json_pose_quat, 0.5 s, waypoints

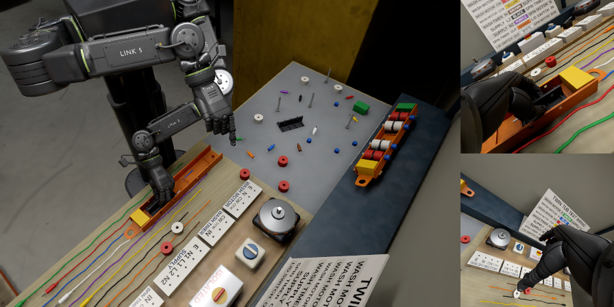R 573 12 1242, 0 0 -100, 100 0 0, 61, tips 13 -11 103, 13 89 104, 5 37 65, -9 33 59, -18 33 52. L 450 -152 892, 15 -25 -96, -97 -20 -10, 13, tips 13 -26 105, 20 -53 105, 6 -51 105, -8 -34 55, -18 -33 50. Base. Camera 962 -238 1748, -50 35 -79, 57 82 1
{"right": {"position": [0.573, 0.012, 1.242], "rotation": [0.000, -0.707, -0.707, 0.001], "gripper": 0.061, "thumb": [0.013, -0.011, 0.103], "index": [0.013, 0.089, 0.104], "middle": [0.005, 0.037, 0.065], "ring": [-0.009, 0.033, 0.059], "little": [-0.018, 0.033, 0.052]}, "left": {"position": [0.450, -0.152, 0.892], "rotation": [0.048, 0.762, -0.631, 0.138], "gripper": 0.013, "thumb": [0.013, -0.026, 0.105], "index": [0.020, -0.053, 0.105], "middle": [0.006, -0.051, 0.105], "ring": [-0.008, -0.034, 0.055], "little": [-0.018, -0.033, 0.050]}, "base": [0.000, 0.000, 0.000]}

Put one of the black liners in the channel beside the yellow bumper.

{"right": {"position": [0.581, -0.033, 1.191], "rotation": [0.048, -0.693, -0.718, -0.036], "gripper": 0.038, "thumb": [0.013, 0.003, 0.105], "index": [0.013, 0.072, 0.105], "middle": [0.005, 0.036, 0.062], "ring": [-0.009, 0.034, 0.055], "little": [-0.017, 0.033, 0.051]}, "left": {"position": [0.456, -0.146, 0.926], "gripper": 0.023, "thumb": [0.013, -0.022, 0.105], "index": [0.020, -0.052, 0.105], "middle": [0.005, -0.062, 0.107], "little": [-0.018, -0.033, 0.049]}}
